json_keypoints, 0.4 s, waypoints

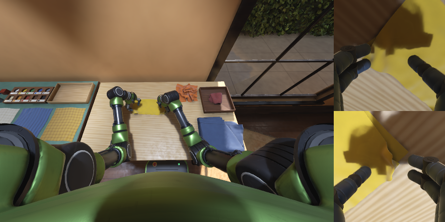R 524 24 852, -1 -1 -100, -66 -75 2, 50, tips 0 -34 146, 12 33 146, -12 33 147. L 547 258 852, -1 1 -100, 61 -79 -2, 50, tips 0 34 145, 12 -33 147, -12 -33 147. Base. Head 0 62. Camera 98 1 1625, 47 0 -88, 0 -100 0
{"right": {"points": [525.1, 25.6, 971.8, 547.0, 50.3, 851.3, 501.1, -2.3, 852.4], "thumb": [0.0, -34.1, 145.8], "index": [11.5, 32.9, 146.5], "middle": [-11.5, 32.7, 146.7]}, "left": {"points": [548.8, 257.2, 971.7, 568.5, 230.8, 851.2, 525.7, 286.2, 852.4], "thumb": [0.0, 34.3, 145.1], "index": [11.5, -32.8, 146.6], "middle": [-11.5, -33.0, 146.5]}, "base": [0.0, 0.0, 0.000], "head": [-0.002, 1.082]}

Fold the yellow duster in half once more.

{"right": {"points": [523.6, 23.5, 972.7, 545.7, 48.4, 852.2, 499.5, -4.5, 853.3], "thumb": [0.0, -34.2, 145.0], "index": [11.5, 33.5, 146.2], "middle": [-11.5, 33.4, 146.5]}, "left": {"points": [547.2, 259.4, 972.8, 567.1, 232.9, 852.2, 524.0, 288.5, 853.4], "thumb": [0.0, 33.9, 145.3], "index": [11.5, -32.6, 146.5], "middle": [-11.5, -32.9, 146.4]}, "base": [0.0, 0.1, 0.000]}
